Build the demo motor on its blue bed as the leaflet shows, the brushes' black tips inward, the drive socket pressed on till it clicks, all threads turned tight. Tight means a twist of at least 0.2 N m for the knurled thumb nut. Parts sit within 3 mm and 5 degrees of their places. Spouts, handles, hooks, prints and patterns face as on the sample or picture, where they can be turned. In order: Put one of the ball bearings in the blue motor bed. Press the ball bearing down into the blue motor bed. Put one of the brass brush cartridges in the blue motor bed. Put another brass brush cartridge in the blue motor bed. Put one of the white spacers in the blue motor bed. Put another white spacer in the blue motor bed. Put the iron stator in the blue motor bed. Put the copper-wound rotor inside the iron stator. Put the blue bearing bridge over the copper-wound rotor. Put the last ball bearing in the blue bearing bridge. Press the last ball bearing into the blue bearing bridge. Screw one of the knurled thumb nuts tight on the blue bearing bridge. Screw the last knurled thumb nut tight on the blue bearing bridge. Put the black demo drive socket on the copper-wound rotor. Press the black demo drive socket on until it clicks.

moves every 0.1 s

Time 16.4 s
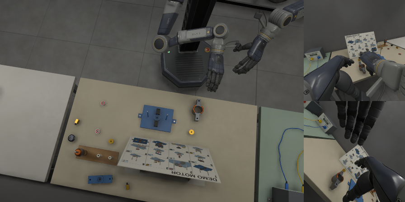C574 R570745347476586455506455411096t515488623i521606624m504606625r487607622l472604602e510747402 L595726367444583494515517597096t515512623i521394624m504394625r487393622l472396602e699696429

hold
L499499502
hold
hold
R492496502500499497500
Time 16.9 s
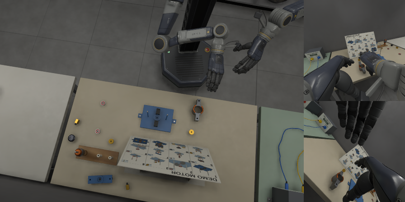C574 R570745347476586455506455411096t515488623i521606624m504606625r487607622l472604602e510747402 L595726367444583494515517597096t515512623i521394624m504394625r487393622l472396602e699696429

R482491503502497495500
R467484504504494491500
R456479505506491488500
R450476505507490486500e462505529
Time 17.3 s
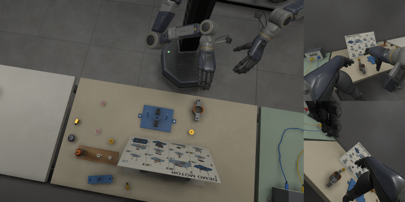C574 R557739348491591458509459409096t515488623i521606624m504606625r487607622l472604602e498750410 L595726367444583494515517597096t515512623i521394624m504394625r487393622l472396602e699696429

R450475505507490486500e465501527
R451475505508490487500
R452476505509489487500
R454478505509489487500
